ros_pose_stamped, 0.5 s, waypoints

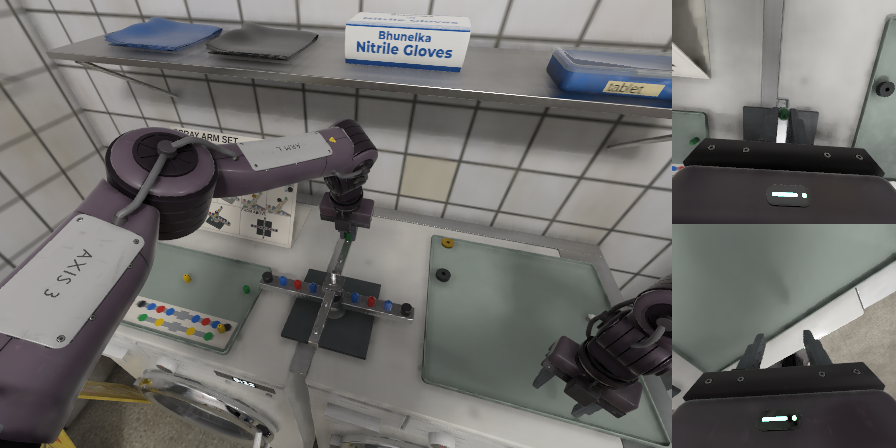R 370 -369 77, 0 0 -100, -63 -77 0, 55. L 661 35 150, 20 -4 -98, -17 -99 0, 15. Base. Camera 140 6 677, 72 8 -69, 11 -99 0
right_pose: {position: {x: 0.3696, y: -0.3690, z: 0.0769}, orientation: {x: -0.942, y: 0.336, z: 0.001, w: 0.001}}
right_gripper: {position: 0.0546}
left_pose: {position: {x: 0.6610, y: 0.0350, z: 0.1503}, orientation: {x: 0.991, y: -0.082, z: 0.102, w: 0.010}}
left_gripper: {position: 0.0149}
base: {forward: 0.0000, left: 0.0000, turn_left: 0.000}

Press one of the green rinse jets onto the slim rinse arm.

right_pose: {position: {x: 0.3689, y: -0.3685, z: 0.0773}, orientation: {x: -0.942, y: 0.336, z: 0.000, w: 0.001}}
left_pose: {position: {x: 0.6620, y: 0.0366, z: 0.1329}, orientation: {x: 0.993, y: -0.082, z: 0.079, w: 0.005}}
left_gripper: {position: 0.0000}
